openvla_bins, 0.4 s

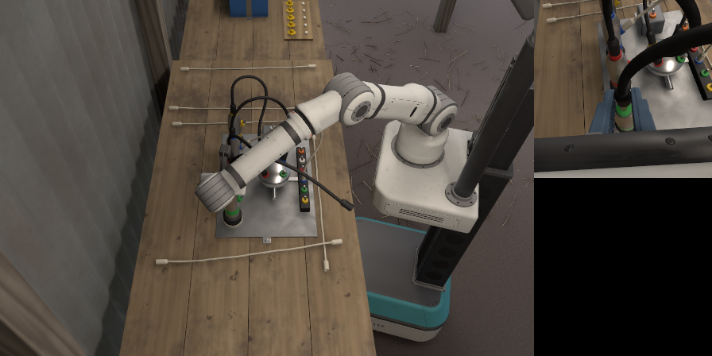R -101 -1 1283, 6 -15 99, 100 6 -6, 18. Base. Camera 2057, 0 -63 -77

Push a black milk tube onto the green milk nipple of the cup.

127 132 131 128 128 126 0 128 128 128
